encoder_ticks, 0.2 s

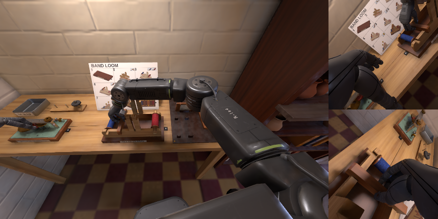R joints 89 5 -97 73 90 -58 -9, 532 109 91, 3 -23 -97, 24 95 -21, 12, tips 12 28 105, 19 52 103, 3 52 102, -9 34 56, -18 33 50. L joints 132 100 -110 122 96 -74 0, 402 381 237, 0 0 -100, -91 42 0, 81, tips 13 10 103, 18 -89 104, 3 -90 105, -11 -90 102, -24 -88 86. Torso joints 698. Base. Head -14 46. Camera 132 -17 541, 67 -17 -72, -25 -97 0
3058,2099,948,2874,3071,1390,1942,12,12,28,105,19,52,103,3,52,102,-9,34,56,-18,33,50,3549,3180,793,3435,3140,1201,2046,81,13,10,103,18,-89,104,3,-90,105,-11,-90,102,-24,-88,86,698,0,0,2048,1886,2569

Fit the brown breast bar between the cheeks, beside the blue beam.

3047,2100,943,2872,3063,1400,1941,0,12,39,102,19,48,102,3,48,100,-9,34,56,-17,33,51,3549,3180,793,3435,3140,1201,2046,81,13,10,103,18,-89,104,3,-90,105,-11,-90,102,-24,-88,86,698,0,0,2048,1886,2569
